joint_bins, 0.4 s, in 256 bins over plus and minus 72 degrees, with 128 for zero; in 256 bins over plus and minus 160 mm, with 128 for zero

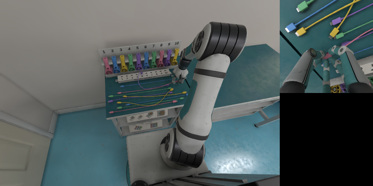R joints 24 32 104 0 42 -35, 551 -219 48, 3 -2 -100, 98 19 2, 13, tips 0 -14 146, 22 -8 146, 7 13 146, -8 12 146, -20 -6 146. Torso joints 622. Base. Head -10 56. Camera 12 172 756, 55 -10 -83, -17 -99 0

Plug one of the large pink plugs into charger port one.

115 120 137 129 116 76 1 128 128 128 128 128 128 128 128 128 128 128 128 128 128 128 128 128 128 128 128 128
